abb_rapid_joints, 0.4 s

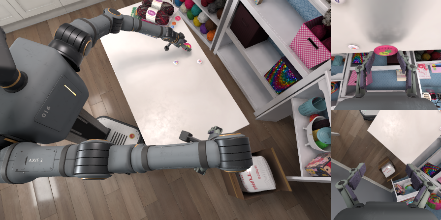R joints 95 -21 20 12 -116 31, 615 31 1234, -8 13 -99, 10 99 12, 102. L joints -18 59 59 49 -20 31, 380 742 799, 47 45 -76, -68 73 1, 61. Torso joints 779. Camera 523 -84 1832, -11 31 -94, 94 34 0
T_ROB_R: MoveAbsJ [94.6,-20.5,20.3,11.6,-116.0,30.5], vmax, fine, tool0;
T_ROB_R: g_MoveTo 102.0;
T_ROB_L: MoveAbsJ [-18.0,59.4,59.1,48.7,-20.3,31.3], vmax, fine, tool0;
T_ROB_L: g_MoveTo 61.1;
Set_torso [778.7];

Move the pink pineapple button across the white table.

T_ROB_R: MoveAbsJ [78.0,-14.6,30.0,23.5,-112.9,39.9], vmax, fine, tool0;
T_ROB_R: g_MoveTo 97.9;
T_ROB_L: MoveAbsJ [-37.9,68.6,82.9,29.1,-14.6,56.0], vmax, fine, tool0;
T_ROB_L: g_MoveTo 57.5;
